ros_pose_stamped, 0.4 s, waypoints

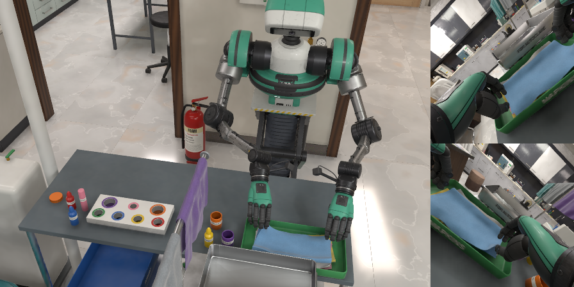R 693 -14 59, 31 6 -95, 94 15 32, 14, tips 15 32 124, 21 62 125, 4 61 125, -13 62 122, -28 64 109. L 695 201 56, 31 -5 -95, -94 17 -31, 17, tips 15 -31 124, 21 -63 125, 4 -63 125, -13 -64 122, -28 -66 109. Base. Camera 1706 11 1115, -79 -15 -59, -19 98 1
right_pose: {position: {x: 0.6929, y: -0.0145, z: 0.0590}, orientation: {x: 0.638, y: 0.753, z: 0.123, w: 0.102}}
right_gripper: {position: 0.0143}
right_thumb: {thumb_x: 0.0150, thumb_y: 0.0323, thumb_z: 0.1241}
right_index: {index_x: 0.0208, index_y: 0.0617, index_z: 0.1249}
right_middle: {middle_x: 0.0040, middle_y: 0.0614, middle_z: 0.1252}
right_ring: {ring_x: -0.0127, ring_y: 0.0617, ring_z: 0.1217}
right_little: {little_x: -0.0278, little_y: 0.0638, little_z: 0.1091}
left_pose: {position: {x: 0.6954, y: 0.2006, z: 0.0561}, orientation: {x: -0.633, y: 0.758, z: -0.119, w: 0.102}}
left_gripper: {position: 0.0170}
left_thumb: {thumb_x: 0.0146, thumb_y: -0.0309, thumb_z: 0.1241}
left_index: {index_x: 0.0209, index_y: -0.0631, index_z: 0.1249}
left_middle: {middle_x: 0.0040, middle_y: -0.0626, middle_z: 0.1252}
left_ring: {ring_x: -0.0128, ring_y: -0.0637, ring_z: 0.1219}
left_little: {little_x: -0.0276, little_y: -0.0656, little_z: 0.1092}
base: {forward: 0.0000, left: 0.0000, turn_left: 0.000}

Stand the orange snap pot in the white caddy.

right_pose: {position: {x: 0.6811, y: -0.0147, z: 0.0897}, orientation: {x: 0.637, y: 0.752, z: 0.129, w: 0.107}}
right_gripper: {position: 0.0313}
right_thumb: {thumb_x: 0.0149, thumb_y: 0.0241, thumb_z: 0.1243}
right_index: {index_x: 0.0208, index_y: 0.0695, index_z: 0.1251}
right_middle: {middle_x: 0.0039, middle_y: 0.0704, middle_z: 0.1252}
right_ring: {ring_x: -0.0127, ring_y: 0.0699, ring_z: 0.1217}
right_little: {little_x: -0.0279, little_y: 0.0731, little_z: 0.1091}
left_pose: {position: {x: 0.6813, y: 0.2007, z: 0.0881}, orientation: {x: -0.632, y: 0.758, z: -0.123, w: 0.107}}
left_gripper: {position: 0.0324}
left_thumb: {thumb_x: 0.0146, thumb_y: -0.0230, thumb_z: 0.1241}
left_index: {index_x: 0.0209, index_y: -0.0702, index_z: 0.1249}
left_middle: {middle_x: 0.0040, middle_y: -0.0708, middle_z: 0.1251}
left_ring: {ring_x: -0.0128, ring_y: -0.0708, ring_z: 0.1219}
left_little: {little_x: -0.0276, little_y: -0.0728, little_z: 0.1092}
base: {forward: 0.0000, left: 0.0001, turn_left: 0.000}
